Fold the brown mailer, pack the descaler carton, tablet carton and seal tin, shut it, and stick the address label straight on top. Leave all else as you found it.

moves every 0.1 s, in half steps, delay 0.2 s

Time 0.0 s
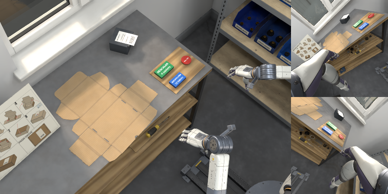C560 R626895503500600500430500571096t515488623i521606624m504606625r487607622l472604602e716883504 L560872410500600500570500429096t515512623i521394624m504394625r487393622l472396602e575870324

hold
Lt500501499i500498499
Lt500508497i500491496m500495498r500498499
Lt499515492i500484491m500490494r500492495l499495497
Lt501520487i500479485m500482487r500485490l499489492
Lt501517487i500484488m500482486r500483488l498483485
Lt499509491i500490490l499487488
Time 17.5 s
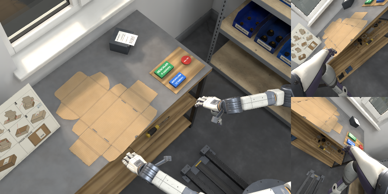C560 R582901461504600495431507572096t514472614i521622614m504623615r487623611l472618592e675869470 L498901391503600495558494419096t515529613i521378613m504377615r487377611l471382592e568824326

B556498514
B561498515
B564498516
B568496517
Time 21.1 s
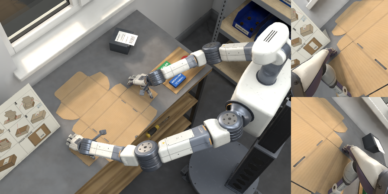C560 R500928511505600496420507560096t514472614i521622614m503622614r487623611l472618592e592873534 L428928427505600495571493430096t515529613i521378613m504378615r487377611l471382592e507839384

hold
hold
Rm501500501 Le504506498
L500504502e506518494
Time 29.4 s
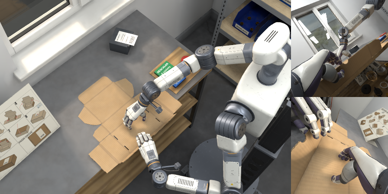C560 R495925461505600492414501450067t515505624i521588626m504586625r488589622l472591609e581864521 L506912432475565572521576439021t517466621i521435624m504424624r488417622l473417610e599895364

Rm501506502 L460500533t496503500
L464510532t495499499
Rt500501500m500506502 L466516530t494498499l500501500
L470518528t493496499
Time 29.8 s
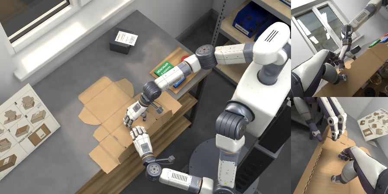C560 R495926461504600492413499450068t515504624i521588626m504587625r488589622l472591609e581865521 L500910440476565572521576439042t519484625i521427625m504427625r488426622l473423609e591897365

Rm500507502 L478516518
Lt495495499
Rm501508503 Lt496495499
hold
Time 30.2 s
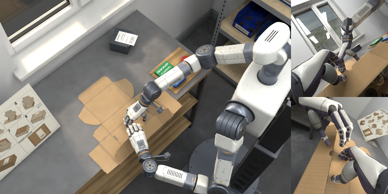C560 R495926461504600492413499450068t515505624i521588626m504587625r488589622l472591609e581865521 L496912444475565572521576439041t515483624i521427625m504427625r488426622l473424609e586899369

Lt497496500
Rm501508502
Re508524480
Rm501509502e516536474
Re516536470
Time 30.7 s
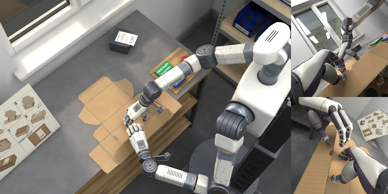C560 R495926461504600492413499450068t515505624i521588626m504587625r488589622l472591609e582865522 L496912444475565572521576439038t514480624i521427625m504427625r488426622l473424609e586899369

Re512528472 Lt498498500
Rm501509502
hold
Rm501510502
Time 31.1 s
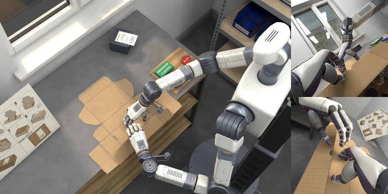C560 R495926461504600492413499450068t515505624i521588626m504588625r488589622l472591609e585872518 L496912444475565572521576439037t514479624i521427625m504427625r488426622l473424609e586899369

Lt499498500
hold
L496502500498504500500t499502500i500496500m500496500r500497500l500496500
L510488492490514498500t499503500
R502522502 L526476480482522496500t499504500r500497500
Rm500511502 L532474474480528494500t500504500
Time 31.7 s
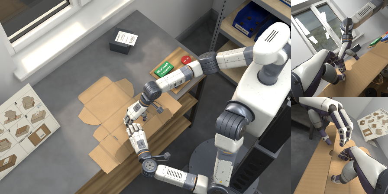C560 R495926461504600492413499450068t515505624i521588626m504588625r488589622l472591609e585872517 L496912444477566572520575437040t514480624i521425625m504425625r488424622l473422609e585899368

L530478476478528494500t501509500i500495500m500495500r500494500l500495500e465452438
L522480484476528496500t501513499i500491500m500491500r500491500l500491500
R504514506502500496500t500505500i500496500m500500502r500496500l500495501 L514482492476528498500t501512499r500492500
R516480526502498508500m500496501e513492560 L500480506476526498500t501506500
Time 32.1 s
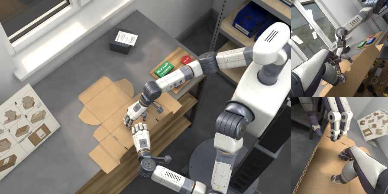C560 R495926461504600492413499450068t515505624i521588626m504588625r488589622l472591609e585872517 L504907438492577563508563423052t514487625i521420625m504420626r488419622l472417609e580890356

R529444546500498522500t500510500i500490500m500489500r500489500l500490500e524474614 L492476516474526500500t501505500i500493500m500493500r500493500l500495499
R537428558496496530500t500506500i500498500m500497499r500495500l500497500e538472627 L490478524472526502500i500493500m500493500l500495499
R541440565490496530500t501520497i500490499m500495498r500495500l500497499 L492486524474524504500t500502500r500495500
R537460570484496530500t500503500i500497500m500497500r500497500l500498500 L492500520476524504500
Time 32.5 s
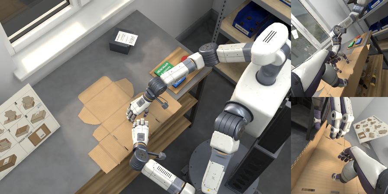C560 R499918467492599492415489449054t515513624i521581626m504581626r488581622l473582610e588870530 L504902439503588548492548412072t515498624i521411625m504411626r488410622l472408608e566881349

R533474576480496530500t501515498i500489499m500491499 L492512516476526506500
R531484582478496530500t499493501i500501500m500498500l500499500 L492520514476526506500
R529486578480496528500 L494522514478524506500t500504500i500495500m500496500r500495500l500494498
R525490558484496522500 L498520510484520506500
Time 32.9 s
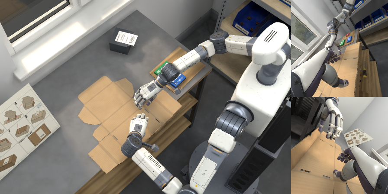C560 R505910482470593480422464449034t516526623i521573625m504576625r488578622l473580609e603872550 L503903443507595529474530408076t515499624i521408625m504408625r488407622l473408608e549874351

R517492538490498516500 L500516506490514504500i500497500
R512496528492498512500 L500516502492510502500
R510494518492496512500e495438540 L498516502492510502500m500499500
R512496522490496510500e469390546 L498514504492510504500
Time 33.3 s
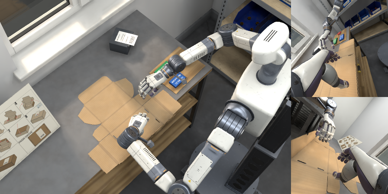C560 R510908493457585470430448452046t515517624i521577625m504577625r488577622l473580609e616870561 L502907444507598518461519410084t515503624i521403625m504404625r487403622l472402606e541872356

R513500546490500514500e463368544 L500528506490516506500
R519504562486500520500e480398530 L504550506488524508500
R515518556486500520500 L506566504486528508500
R512538528490496512500 L508572504484530510500
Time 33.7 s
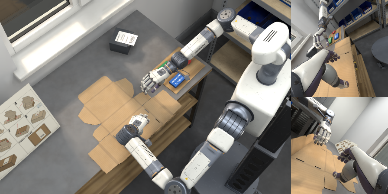C560 R512907500448578464436437455046t515517624i521577625m504577625r488577622l473580609e612851569 L502913445505599510451511413085t515503624i521403625m504403625r487402622l472402606e538872359

R500558508494498506500 L510558498490526510500
R492572494 L512532490500516510500
R494558490 L514512484508506510500
R498528494 L512508486512504512500
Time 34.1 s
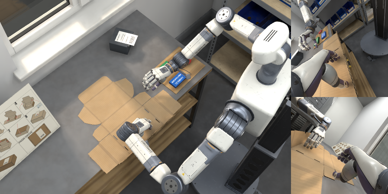C560 R513916506443570458443429459046t515517624i521577625m504577625r488577622l473580609e610849569 L504926445499600501435500424085t515503624i521403625m504403625r487402622l472402606e536876366

R500504500502500500500 L508510492514502514500
L506514496514500514500
R492500492 L502514498510500510500
R480502478 L500510498
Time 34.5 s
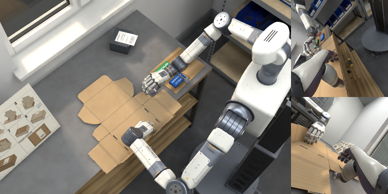C560 R513921505443571459443429459046t515517624i521577625m504577625r488577622l473580609e608854566 L505927443490599511433501426085t515503624i521403625m504403625r487402622l472402606e540875360

R472502468e472506478
R468500466 Lt500499500i500501500m501501500r500502500l500501501
R476500476 L498500500496498498500
R490500490 L494492502492496494500i500501500m501502500
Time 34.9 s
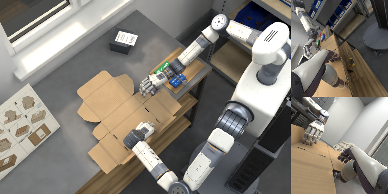C560 R508921500443571459443429459046t515517624i521577625m504577625r488577622l473580609e605855563 L506928443487598515433502426085t515503624i521403625m504403625r487402622l472402606e543875357

L482486506490496492500m501502501
L466484508492500492500m500502501
L444490507494502496500m499500500
L426494507496506498500
